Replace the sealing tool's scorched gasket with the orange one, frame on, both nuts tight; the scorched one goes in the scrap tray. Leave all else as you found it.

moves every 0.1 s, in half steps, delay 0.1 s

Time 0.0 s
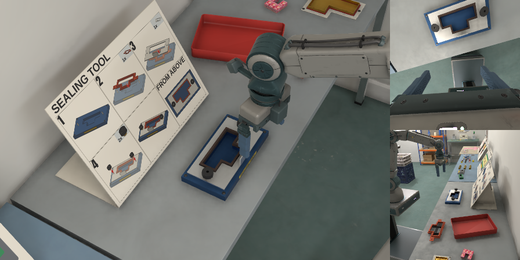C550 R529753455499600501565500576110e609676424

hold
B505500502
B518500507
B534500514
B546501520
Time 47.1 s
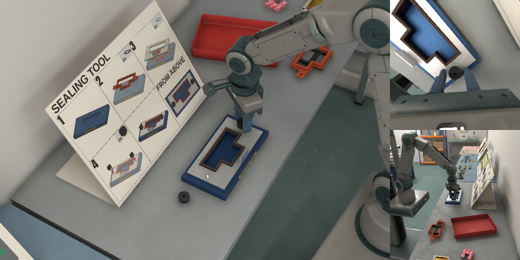C550 R521792498500600500470500595037e581681462

R500500500502622499500
R500500500500622497500
R500500500499622498500
R500500500500622500500
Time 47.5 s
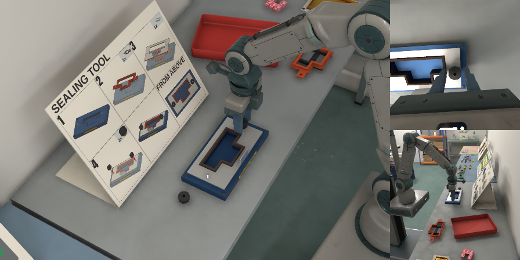C550 R521792498500600500565500576037e577681458

R500500500502624499500
R500500500502624499500
R500500500502622499500
R500500500500622500500
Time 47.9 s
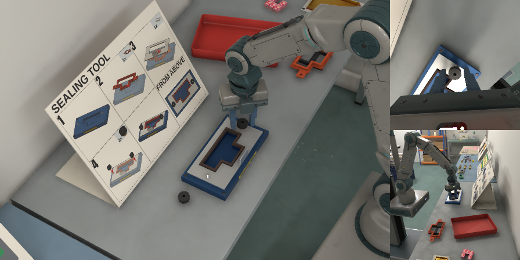C550 R521792498500600500600500497037e575681455

R500500500500622500500e494500492
R502500499500624500500
R502500499502624499500
R500500500502622499500
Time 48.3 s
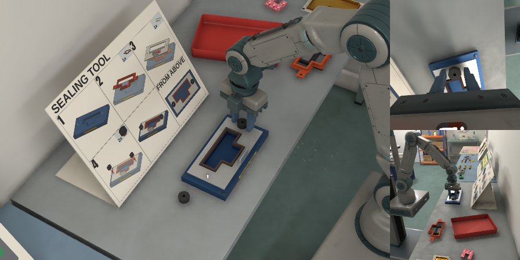C550 R521792498500600500568500427037e574681453

R500500500500622500500
R501500502500614500500
R500500500500574500500
hold
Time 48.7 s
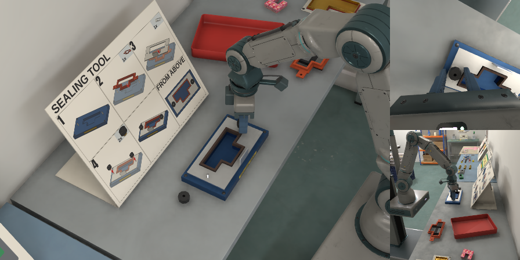C550 R521792498500600500489500401037e571681450

R500500500500504500500
hold
R500500500500492500484
R500500500500450500500
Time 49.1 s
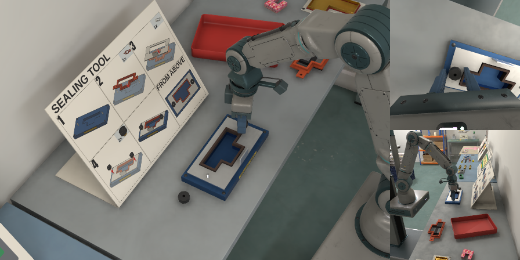C550 R521792498500600500487500401037e571681450

R500500500500404500500
R500500500500382500500
R500500500500378500500
R500500500498376501500
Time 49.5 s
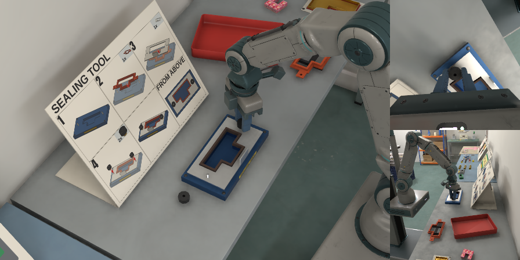C550 R521792498500600500561500421027e573681452

R500500500498376501500
R502500499498376501500
R502498499498378501500
R502498499498378501500
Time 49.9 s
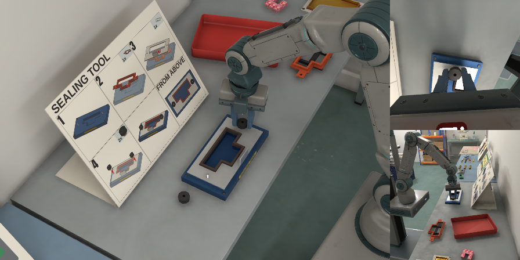C550 R521792498500600500599500488027e575681454

R502498499498378501500
R502498499498376501500
R502498499498376501500
R502498499498378501500
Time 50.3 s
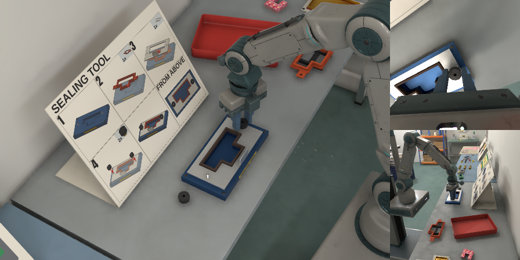C550 R521792498500600500572500570027e577681457

R502498499498378501500
R502498499498376501500
R502498499498376501500
R503498500498378501500
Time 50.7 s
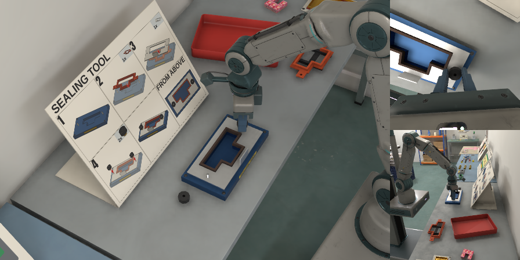C550 R521792498500600500490500599027e579681460

R503498500498378501500e517502522
R503498500498378501500
R503498500498378501500
R503498500500376500500
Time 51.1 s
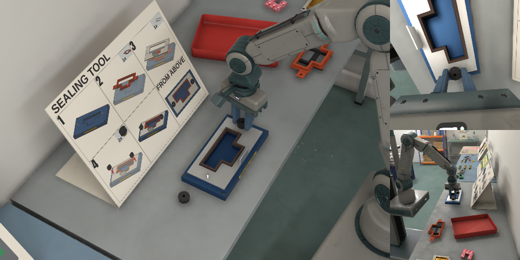C550 R521792498500600500411500545027e583681465

R501498502501376502500
R501496502500378503500
R501496502500394503515
R501496502500476500510
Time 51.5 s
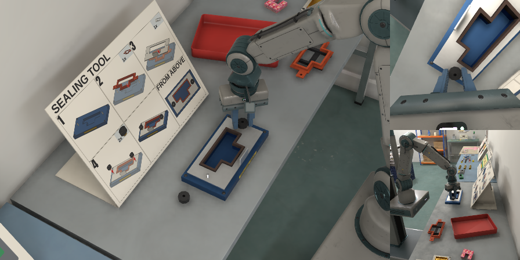C550 R521792498500600500408500462027e586682469

R500498500500566500500
R500498500500614500500
R501498502500624500500
R500498500502624499500
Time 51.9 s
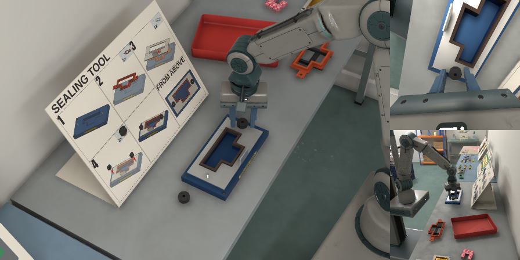C550 R521792498500600500403500525037e584681466

R500500500500624497500
R500500500499624498500
R500500500500624500500
R500500500502622499500
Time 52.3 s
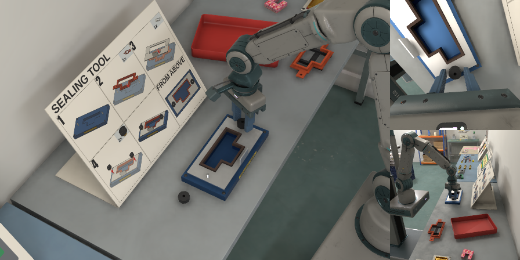C550 R521792498500600500460500592037e581681461

R500500500500622497500
R500500500499622498500
R500500500500622500500
R500500500502624499500
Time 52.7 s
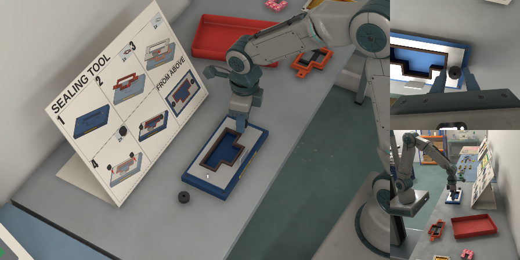C550 R521792498500600500536500593037e579681459

R500500500502624499500
R500500500500622500500
R500500500500622500500
R500500500499622498500
